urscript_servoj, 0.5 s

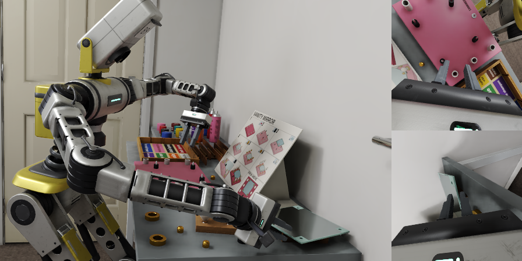R joints 61 49 -70 65 -53 30 28, 658 -264 42, 68 58 -44, -33 -29 -90, 16. L joints 112 78 -110 122 -58 80 -73, 312 235 120, -19 -44 -88, -92 40 0, 36. Torso joints 310. Base. Camera 573 -1149 430, -16 97 -18, 98 18 8
servoj([1.0681, 0.8552, -1.2168, 1.1321, -0.9231, 0.5254, 0.4947]) # right
rq_move(217) # right
servoj([1.9492, 1.3533, -1.9164, 2.1226, -1.0142, 1.3943, -1.2760]) # left
rq_move(172) # left
set_torso([0.310])
set_base([0.000, 0.000, 0.0000])

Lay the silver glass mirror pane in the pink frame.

servoj([1.0739, 0.7965, -1.2153, 1.0660, -0.9264, 0.5299, 0.4781]) # right
set_base([0.000, 0.000, 0.0001])
